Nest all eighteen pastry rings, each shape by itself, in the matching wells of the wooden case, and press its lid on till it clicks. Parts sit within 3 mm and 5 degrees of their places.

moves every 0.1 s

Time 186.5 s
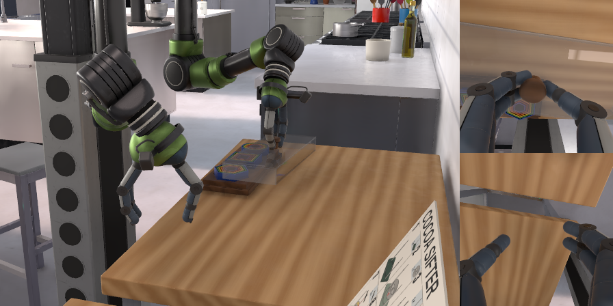C517 R471591465500600501400500504068t500457645i512542647m488542647e439562546 L524593581500600500465500406012t500514643i512486646m488484646e467562651

L473502567
L473504567501497500500
L473505566501497500500t500485493
L474507562
L477507554500498500500
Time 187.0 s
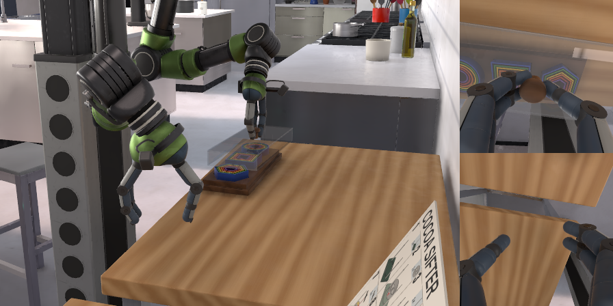C517 R471591465500600501400500504068t500457645i512542647m488542647e439562546 L514595608500600500469500405012t500514643i512486646m488484646e442556660

L482507542
L487506529
L493504517
hold
L499501503
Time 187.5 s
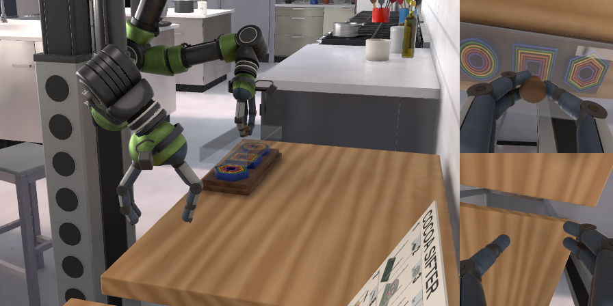C517 R471591465500600501400500504068t500457645i512542647m488542647e439562546 L509597620500600499470499405012t500514643i512486646m488484646e431552655

L499500501501500500500
hold
hold
hold
L500505501502499500500
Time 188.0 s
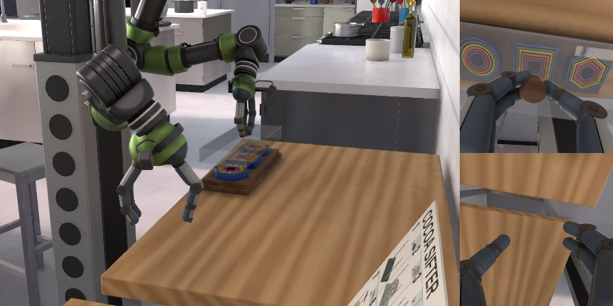C517 R471591465500600501400500504068t500457645i512542647m488542647e439562546 L509597620500600500470500405012t500514643i512486646m488484646e431552655

L501510501504499499500
L501515500504499499500
L500517500
L499517501501499500500
L499515501
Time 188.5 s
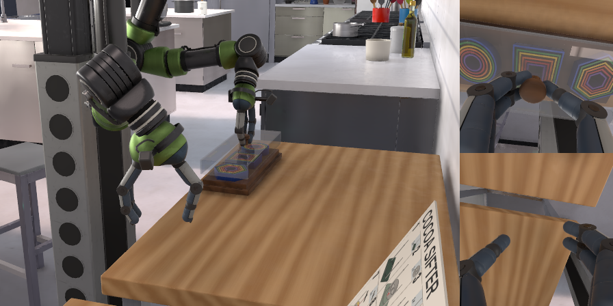C517 R471591465500600501400500504068t500457645i512542647m488542647e439562546 L509604620501600504471504404012t500514643i512486646m488484646e431552657

L500512500
L500509500
L500507500
L500507500
L499506501
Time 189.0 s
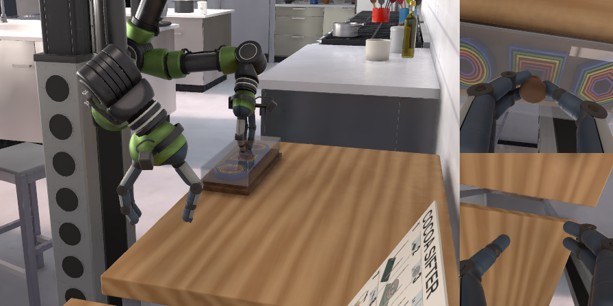C517 R471591465500600501400500504068t500457645i512542647m488542647e439562546 L509608620501600504471504404012t500514643i512486646m488484646e431552658

L499506501
hold
hold
hold
Lt500485494i500515493m500518492
hold
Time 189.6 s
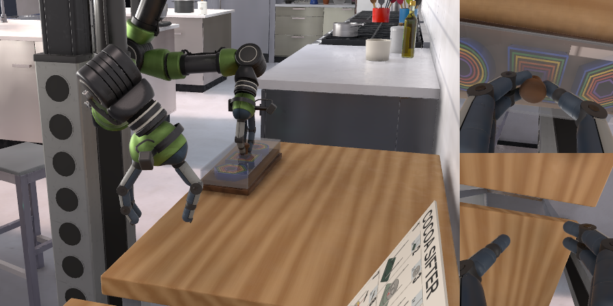C517 R471591465500600501400500504068t500457645i512542647m488542647e439562546 L509610620501600504471504404012t500514643i512486645m488484646e431552657

hold
L500501500
L500503500
L500505500
L500506501
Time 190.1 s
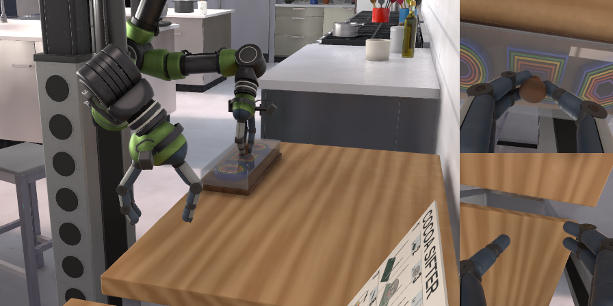C517 R471591465500600501400500504068t500457645i512542647m488542647e439562546 L509610620501600504471504404012t500514643i512486645m488484646e431552657

L500507501
L500509501t500484494i500516493m500519492
Li500517493m500520492
Lt500480490i500516493m500518493
hold
hold
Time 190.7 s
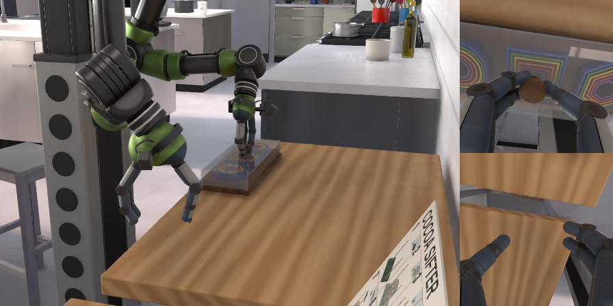C517 R471591465500600501400500504068t500457645i512542647m488542647e439562546 L509610620501600504471504404011t500513643i512486645m488483645e431552657

L499503501
L499498501t500479490i500517493m500520493
L499496501i500518492m500520492
L500495501
L499495501i500517493
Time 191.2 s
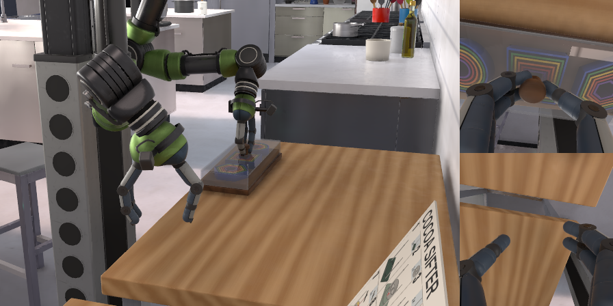C517 R471591465500600501400500504068t500457645i512542647m488542647e439563546 L509610620500600505471505404011t500513643i512486645m488484646e431552658

hold
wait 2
Lt500480490i500516493m500519492
hold
hold
L500498500
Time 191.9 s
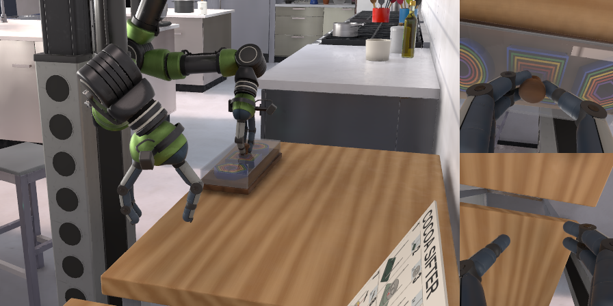C517 R471591465500600501400500504068t500457645i512542647m488542647e439562546 L509610620501600504471504404011t500513643i512486645m488483646e431552658

L500500500t500485493i500512495m500514495
Lt500495498i500504499m500505499
Lt500501500i500499500m500499500
Lt500502500i500498500m500498500
Lt500503500i500497500m500497500
Lt500504500i500496500m500496500
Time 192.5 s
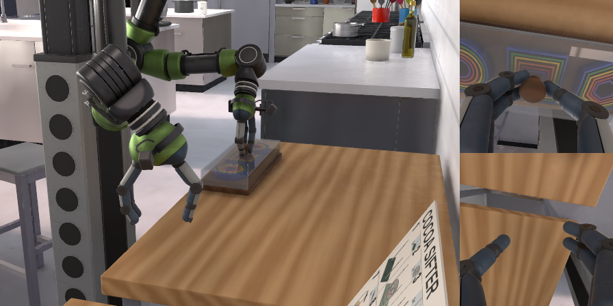C517 R471591465500600501400500504068t500457645i512542647m488542647e439562546 L509610620501600504471504404017t500516643i512483646m488481646e431552658

Lt500515501i500486500m500487500
Lt500516501i500486500
L499500501t500512501i500490500m500492500
Lt500506501
L499499501t500504501
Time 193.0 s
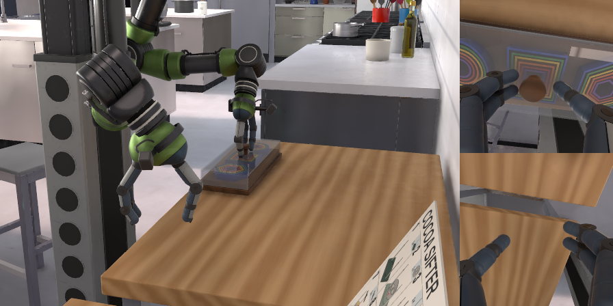C517 R471591465500600501400500504068t500457645i512542647m488542647e439562546 L509610620501600504471504404044t500531644i512469646m488469646e431552657

L499491501
L500481500t500503501
L500467500499500500500t500500501
L500456501t500504500i500495500m500495500
L500451501498500500500t500505500i500493501m500493500
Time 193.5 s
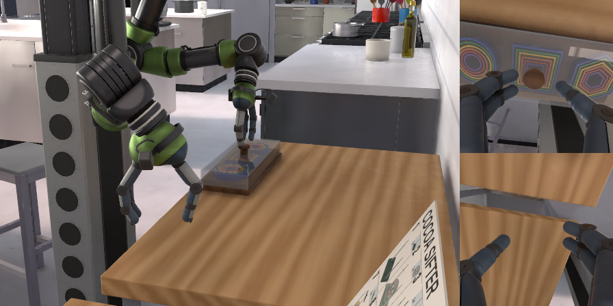C517 R471591465500600501400500504068t500457645i512542647m488542647e439562546 L509601620501600503471504404048t500534646i512468646m488469646e431552657

L500452501498500501500
L499461501497500501500
L499472501
L499484501
hold
